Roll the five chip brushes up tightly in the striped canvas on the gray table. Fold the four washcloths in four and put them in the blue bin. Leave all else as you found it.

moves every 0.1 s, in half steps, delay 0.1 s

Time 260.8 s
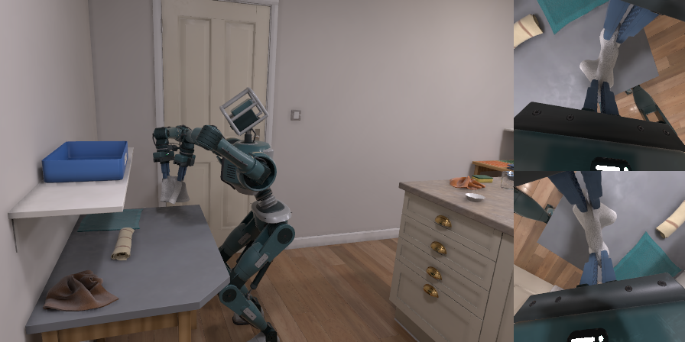C514 R394617669512598484459490409009e396572752 L413615658478598500541509591008e457552592

R506464507491532505500 L494462482490532504500
R506462507490532504500 L495464485490532504500
R505462504490532504500 L494464484489532506500
R502462501490530509500 L489462485490530509500
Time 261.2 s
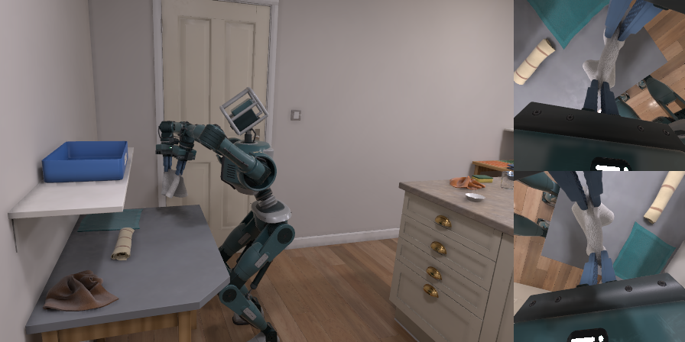C514 R395609670504597475440482422009e399567758 L412607655474597498561518578008e460551590

R501462498491526511497 L485460485491526511500
R500462496490526513500 L483462484490526513500
R500462496490526513500 L482462486491526516500e519492491
R502462496492526514500 L484460487491526516500
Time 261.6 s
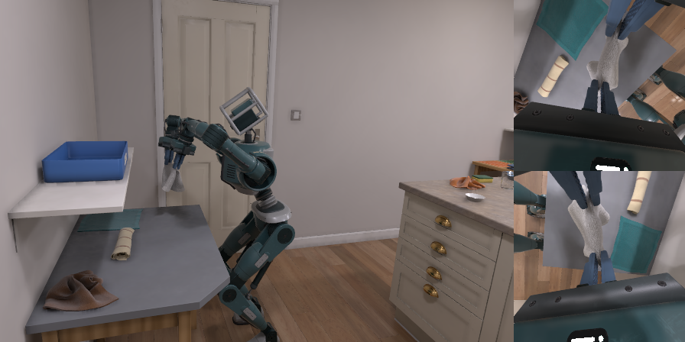C514 R395600670490594468427471438008e401563762 L409599652466594497573528562008e463550588

R502460496492526514500e521466502 L484460487489526515500
R500460496490526513500e521466502 L482460486490526513500
R499460497489526515500 L482460486490526513500
R499462497492526514500 L482460486491526516500
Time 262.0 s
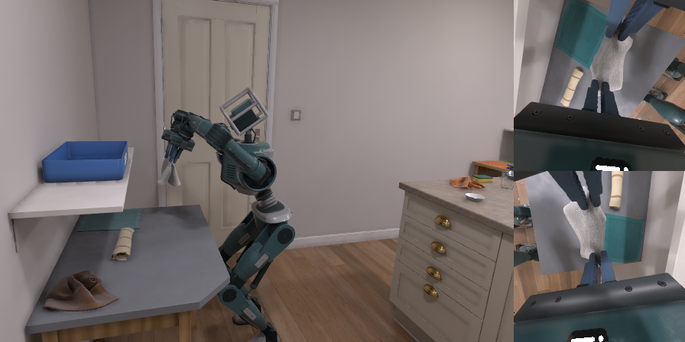C514 R395592669474590465420460456008e406556762 L405590649456590499580540545007e466550585

R499464497492524514500 L486464487492526514500
R499476497494516508500 L491478492494516508500
hold
hold
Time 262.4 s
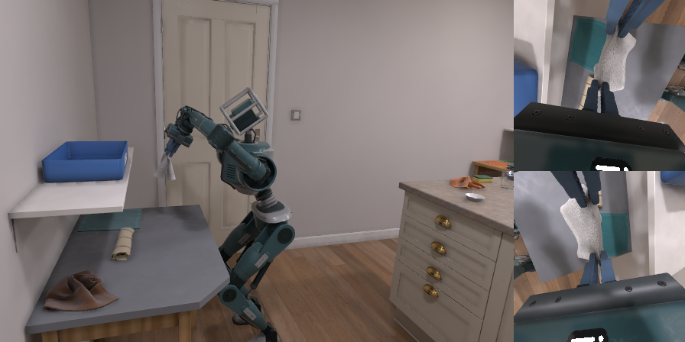C514 R395585668460585466418450471008e409551761 L402583646448585502582550529007e469550583

L500500500
hold
hold
hold
